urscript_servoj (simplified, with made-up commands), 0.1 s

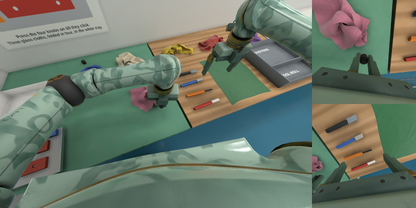R joints 80 66 -64 112 128 -124 87, 457 -340 942, 0 0 -100, 0 -100 0, 110. L joints 78 0 -83 100 112 -124 129, 374 -75 862, 0 -1 -100, -18 -98 1, 23. Torso joints 267. Base. Head -10 62. Camera 159 -11 1282, 46 -8 -88, -17 -99 0
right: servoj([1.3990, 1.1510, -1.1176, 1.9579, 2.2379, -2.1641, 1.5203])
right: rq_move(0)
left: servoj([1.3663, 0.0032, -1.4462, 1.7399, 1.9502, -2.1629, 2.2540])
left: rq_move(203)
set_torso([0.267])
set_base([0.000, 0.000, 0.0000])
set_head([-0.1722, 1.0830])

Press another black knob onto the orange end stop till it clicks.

right: servoj([1.3965, 1.1499, -1.1178, 1.9575, 2.2350, -2.1625, 1.5197])
left: servoj([1.4331, 0.0522, -1.4293, 1.8187, 2.0565, -2.2020, 2.3232])
left: rq_move(255)
set_base([0.000, 0.000, 0.0001])
